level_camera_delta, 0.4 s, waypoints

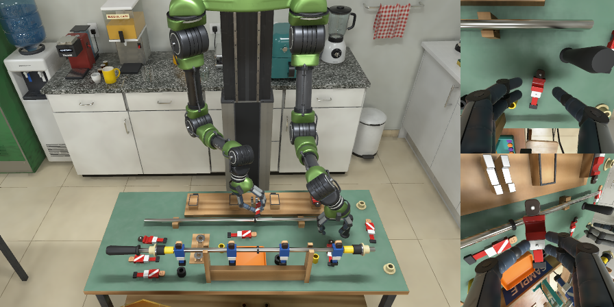R 71 1061 982, 53 81 -26, 83 -56 -2, 22, tips 0 -20 145, 12 21 146, -12 18 146. L 347 1081 876, 0 100 3, 99 0 -11, 47, tips 0 33 145, 12 -32 146, -12 -32 147. Base. Camera 2022, -2 62 78, 100 3 0

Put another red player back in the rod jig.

R430501550510576481485t500512496i500489497m500491497 L500500500500500500499t500500500i500500501m500501500 B500500500
